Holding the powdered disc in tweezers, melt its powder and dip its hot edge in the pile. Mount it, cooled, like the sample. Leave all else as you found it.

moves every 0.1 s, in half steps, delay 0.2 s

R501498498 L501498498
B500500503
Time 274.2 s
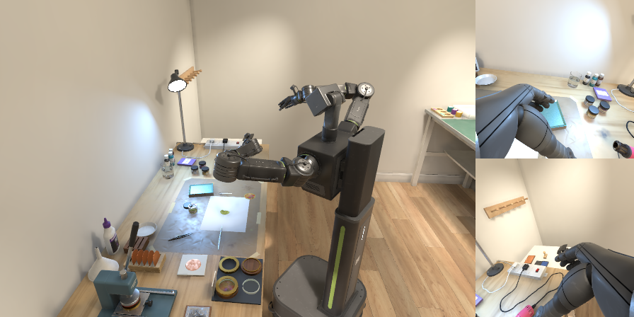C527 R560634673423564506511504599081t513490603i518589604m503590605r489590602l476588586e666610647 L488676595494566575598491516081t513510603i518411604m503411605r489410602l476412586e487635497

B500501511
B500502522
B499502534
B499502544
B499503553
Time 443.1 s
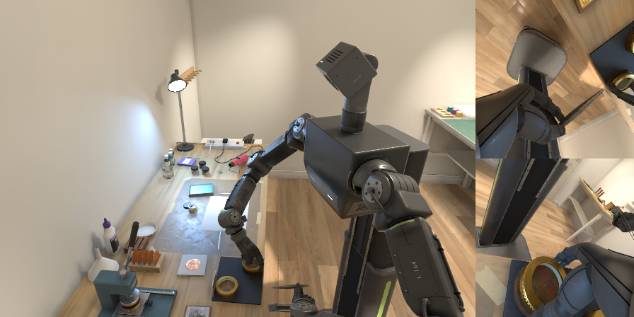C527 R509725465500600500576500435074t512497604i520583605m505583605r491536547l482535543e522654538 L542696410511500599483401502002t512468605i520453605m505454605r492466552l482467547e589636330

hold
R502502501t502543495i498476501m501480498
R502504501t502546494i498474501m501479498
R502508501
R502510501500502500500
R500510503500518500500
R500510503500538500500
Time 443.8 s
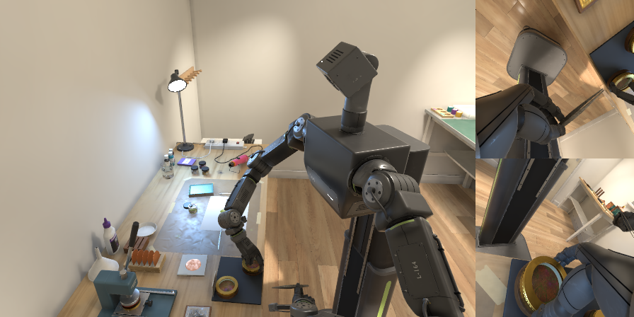C527 R509725465500600500576500435073t512497604i520583605m506582605r491536547l482535543e522654538 L542696410511500599483401502002t512468605i520453605m505454605r492466552l482467547e589636330

R501510506500562500500
R501508506502578501500
R501508506502586501500
R502508504500590500500t505546494m499478498
R502510504500590500500
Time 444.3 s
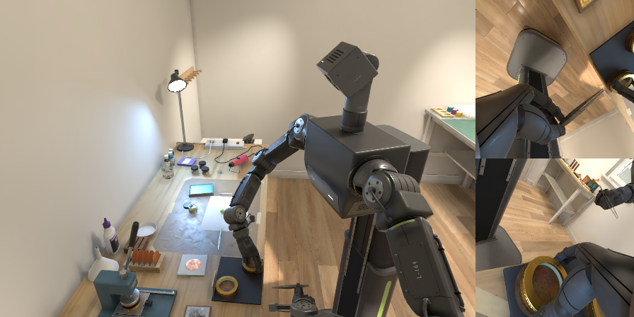C527 R508725465500600500533500406073t510497604i521583605m506582605r491536547l482535543e529654545 L542696410511500599483401502002t512468605i520453605m505454605r492466552l482467547e589636330

R503508505500592500500
R505508504500590500500
R506508502500590500500
R506508499502590501500t506547493
R506508499502592501500
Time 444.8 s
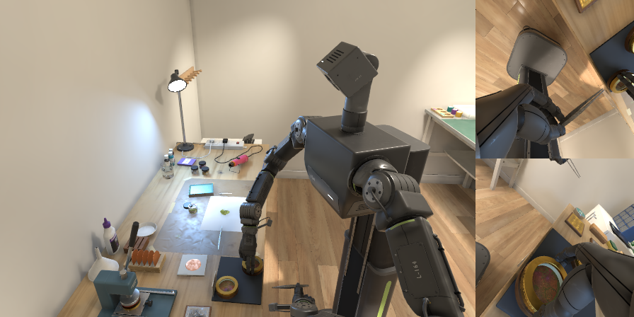C527 R509725466500600499466500406073t510496604i520582605m506582605r491536547l482535543e545657550 L542696411511501599483401502002t512468605i520453605m505454605r492466552l482467547e589636330

R504508501502592501500e650562429
R504508501502594501500e651556408
R504508501503594500500t508547493m500479498e646546386
R503508500503592500500
R503510500501580498500e599522384
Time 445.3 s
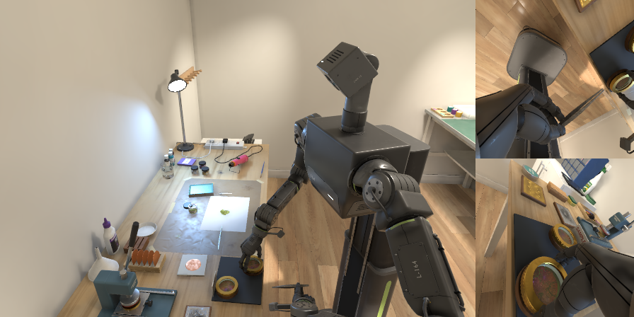C527 R509725466500600499413499450073t511496604i520582605m505582605r491536547l482535543e576668536 L543696411511501599483401502002t512468605i520453605m505454605r492466552l482467547e589637330

R503508500501564498500e557512418
R500504500501540498500e519506459
R500500500e499504489
Re493502502
hold
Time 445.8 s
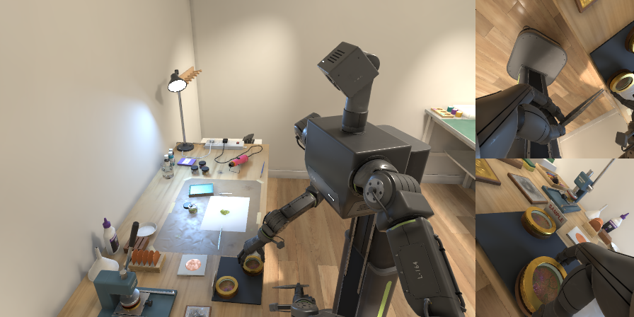C527 R509725466500600499401500484073t513497604i520583605m505582605r491536547l482535543e588671520 L543696410511500599483401502002t512468605i520453605m505454605r492466552l482467547e589636330

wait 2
Rt501524501i499487502m500489500
Rt500499500i500499500m500499500
Ri500501500m500501500
Rt500499500i500502500m500502500
R502500501t500499500i500502500m500502500
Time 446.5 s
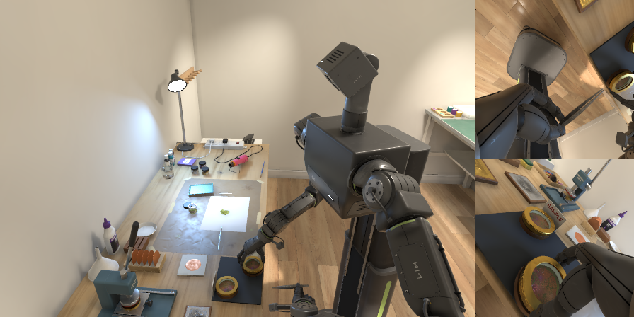C527 R509725466500600500401500485077t514494604i520584605m505583605r491536547l482535543e587671521 L542696410511500599483401502002t512468605i520453605m505454605r492466552l482467547e589636330

Ri500502500m500503500
Rt500496499i500504499m500506500r500500502l500500502
Rt499496499i500503499r500499503l500499503
Rm501503500r500497504l500498505
Rt499499500r500499505
Rl500500502
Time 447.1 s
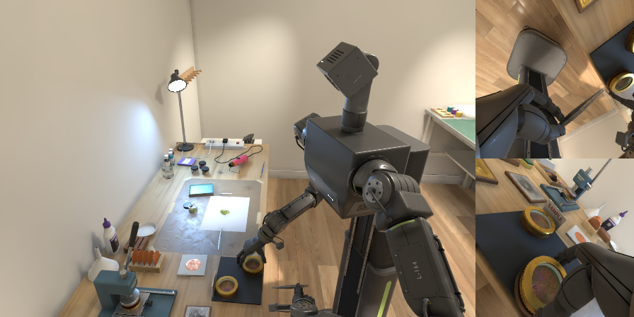C527 R509725466500600500401500485081t514489603i520589604m505590605r492535550l482534546e587671521 L542696410511500599483401502002t512468605i520453605m505454605r492466552l482467547e589636330

Rr500500503l501500501
Rr500500502l501500501
hold
Rr500500501l500500501
Rl500500501
R502498501
R502496501
R502490501
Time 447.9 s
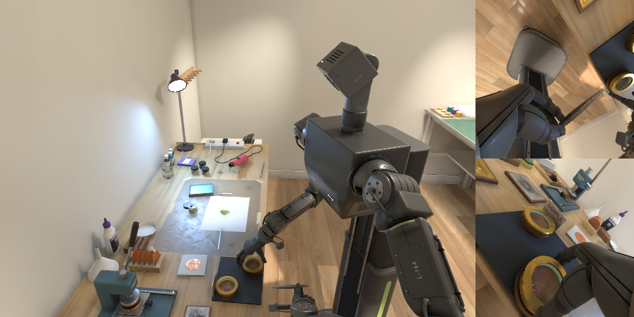C527 R509725466500600500401500485081t513490603i520590604m506590605r492534555l482533550e587671521 L542696410511500599483401502002t512468605i520453605m505454605r492466552l482467547e589636330

R502482501
R502476501500494500500
R504474498500484500500
R502478497500466500500
R502486497500444500500
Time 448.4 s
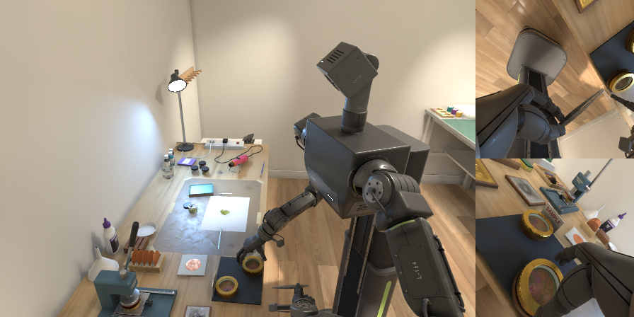C527 R510721465500600500402500481081t513490603i520590604m506590605r492534555l482533550e587671522 L542696410511500599483401502002t512468605i520453605m505454605r492466552l482467547e589636330

R501494498499424502500
R500498500499406502500
R500500503498394499500
R499500504498390499500
R501500506500388497500
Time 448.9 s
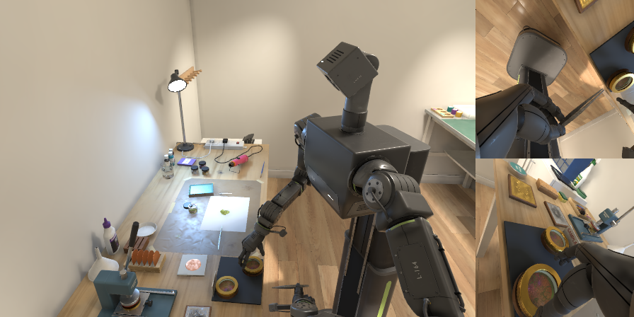C527 R510720464499600500429500429081t513490603i520590604m506590605r492534555l482533550e566665543 L542696410511500599483401502002t512468605i520453605m505454605r492466552l482467547e589636330

R499500507498390499500
R499498507498390499500
R498498506498390499500e391460486
R498498503498388499500
R500498500498388499500
